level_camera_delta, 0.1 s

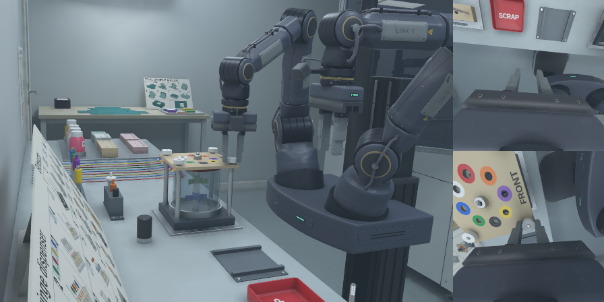R 26 242 1144, 0 100 0, 98 0 17, 26. L 212 152 865, 0 100 0, -39 0 92, 34. Base. Camera 432, 1 19 98, 100 -5 0

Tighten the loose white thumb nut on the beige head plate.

R500500500500520500474 L500500500500500500500 B500500500
